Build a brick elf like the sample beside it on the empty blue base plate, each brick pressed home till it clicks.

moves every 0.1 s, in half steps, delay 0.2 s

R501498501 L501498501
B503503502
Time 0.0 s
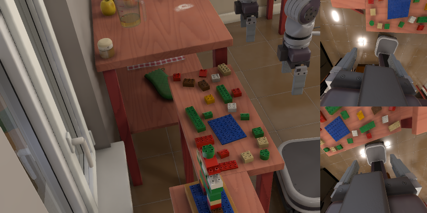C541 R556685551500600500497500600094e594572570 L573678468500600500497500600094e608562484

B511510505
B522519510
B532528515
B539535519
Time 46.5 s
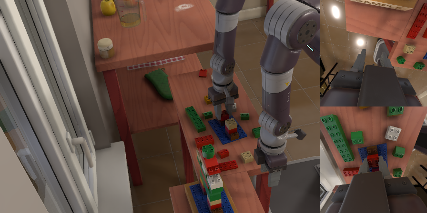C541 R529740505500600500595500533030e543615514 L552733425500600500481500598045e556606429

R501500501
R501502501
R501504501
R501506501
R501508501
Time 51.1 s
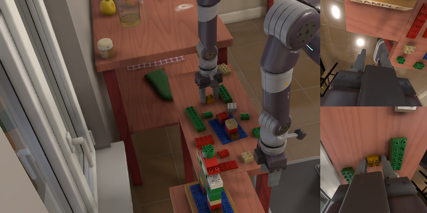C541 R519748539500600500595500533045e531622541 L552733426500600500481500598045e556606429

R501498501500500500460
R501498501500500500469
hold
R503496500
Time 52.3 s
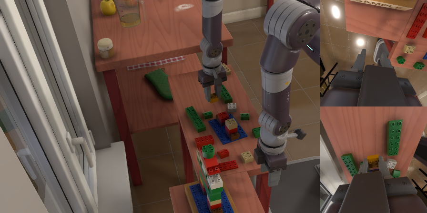C541 R523738525500600500595500533030e537611528 L552733426500600500481500598045e556606429

R522480429
R518492443
R512504465
R505512487
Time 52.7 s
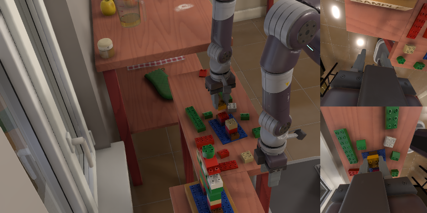C541 R528733508500600500594500533030e543608517 L552733425500600500481500598045e556606429

R501508499499502501500
hold
R503498503500500500500
hold
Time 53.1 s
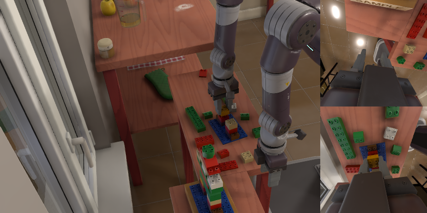C541 R529735505500600500595500532030e544609515 L552733425500600500481500598045e556606429

R501500501
R500504500
R501506501
R501506501
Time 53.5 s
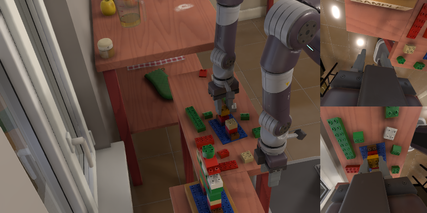C541 R529735505500600500595500532030e543610515 L552733425500600500481500598045e556606429

R501508501
R501510501
R500512503
R500518503
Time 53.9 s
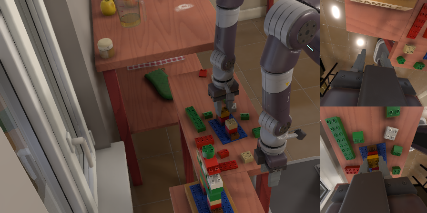C541 R529736505500600500595500532030e543611515 L552733425500600500481500598045e556606429

R500524503
hold
hold
R501516501
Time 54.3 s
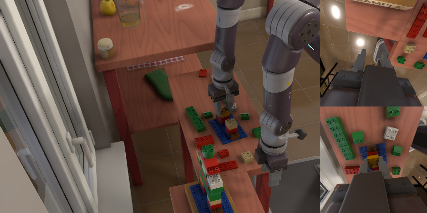C541 R529737505500600501595500532030e543612515 L553732426500600500481500598045e556606429

R503508503
R503506503
hold
hold
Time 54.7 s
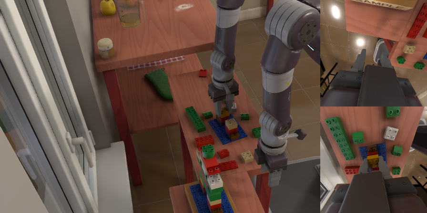C541 R529737505500600500595500532030e543611515 L552733425500600500481500598045e556606429

R500502503
R500498503
R501494501
R503490503
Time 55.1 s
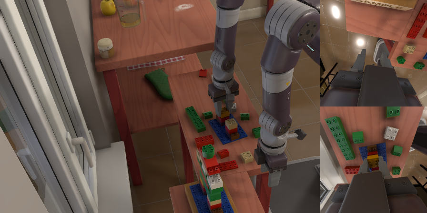C541 R529736505500600500595500532030e543611515 L552733425500600500481500598045e556606429

hold
hold
R501498501
hold
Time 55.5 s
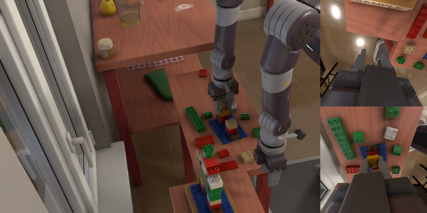C541 R529735505500600500595500532030e543610515 L552733425500600500481500598045e556606429

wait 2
R501502501
hold
R501504501
R501506501
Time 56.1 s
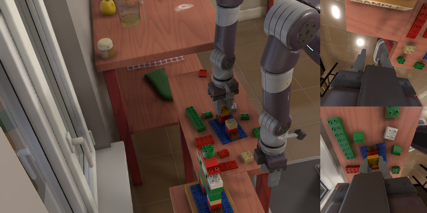C541 R529736505500600500595500532030e543610515 L552733425500600500481500598045e556606429

R501510501
R501512501
R501516501
R501516501
